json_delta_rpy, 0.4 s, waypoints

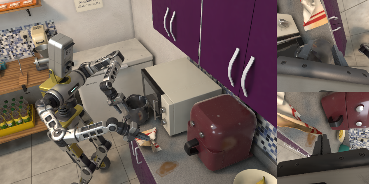R 713 -172 175, 74 35 -57, 52 24 82, 2. L 476 7 163, 41 9 -91, -90 -14 -42, 55. Camera 1153 -992 1163, -39 71 -59, 90 42 -10

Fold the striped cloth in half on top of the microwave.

{"right": {"position": {"x": 0.0, "y": 0.0, "z": 0.3}, "grip": 0.04}, "left": {"position": {"x": 36.2, "y": -41.1, "z": -70.1}, "rotation": {"roll": 1.6, "pitch": -15.5, "yaw": 10.9}}}
